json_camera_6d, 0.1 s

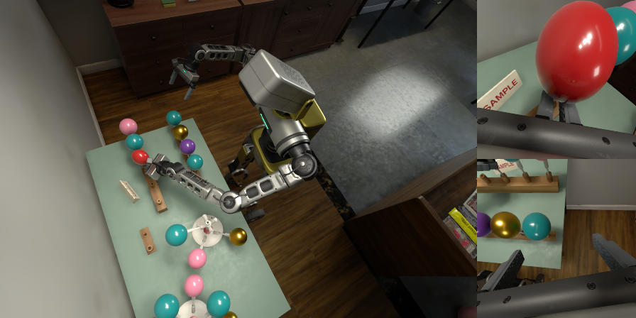R -296 -345 1181, -53 66 53, -67 -71 22, 110. L -446 22 1116, -85 -14 51, 39 -80 45, 10. Base. Camera 1207, 16 -43 -89
{"right": {"position": [-0.296, -0.345, 1.181], "rotation": [-0.515, 0.239, -0.823, -0.672, -0.708, 0.216], "gripper": 0.110}, "left": {"position": [-0.446, 0.022, 1.116], "rotation": [-0.344, -0.581, -0.737, 0.394, -0.803, 0.448], "gripper": 0.010}, "base": [0.000, 0.000, 0.000]}

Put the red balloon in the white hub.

{"right": {"position": [-0.296, -0.345, 1.181], "rotation": [-0.515, 0.239, -0.823, -0.672, -0.708, 0.216], "gripper": 0.110}, "left": {"position": [-0.440, 0.013, 1.095], "rotation": [-0.345, -0.580, -0.738, 0.393, -0.803, 0.447], "gripper": 0.000}, "base": [0.000, 0.000, 0.000]}
